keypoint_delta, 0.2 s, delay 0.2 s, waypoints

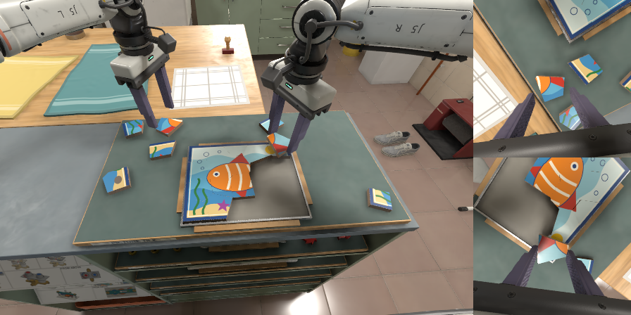R 109 368 365, -3 100 5, -56 -6 83, 58. L -200 367 457, 0 100 2, -33 2 -94, 72. Base. Head -5 50. Camera 437, 0 77 64, 100 0 0

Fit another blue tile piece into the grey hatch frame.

R475505464518501541462499443 L501508499498500502498500502 B500500500 E499499
